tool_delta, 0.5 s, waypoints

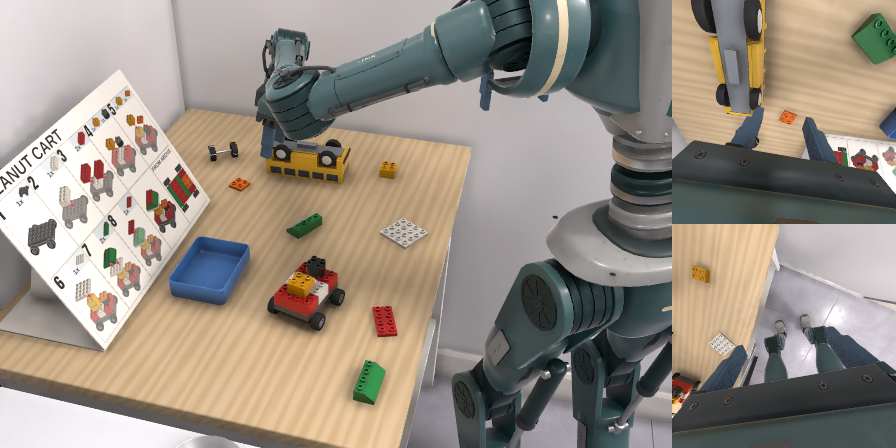R 333 626 1248, 0 100 0, 95 0 31, 110. L -118 739 1271, -19 98 6, -33 0 -94, 55. Base. Camera 840, 0 59 81, 100 -1 0

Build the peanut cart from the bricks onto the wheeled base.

R500500500 L441520562506493526500 B500500500
